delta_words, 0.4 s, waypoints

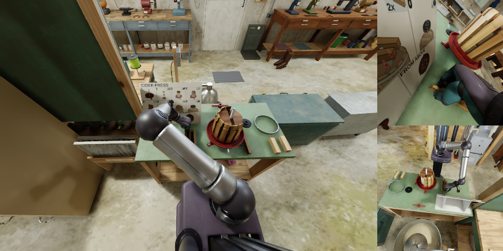R -21 737 527, 1 100 0, 100 -1 3, 8, tips 15 31 124, 15 63 126, 7 44 74, -10 40 66, -22 39 59. Base. Camera 772, 0 81 59, 100 0 0

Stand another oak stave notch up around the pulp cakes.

R down 9 tipaway 0 close 7t500509500i501490500m500500500r500500500l500500500 B500500500
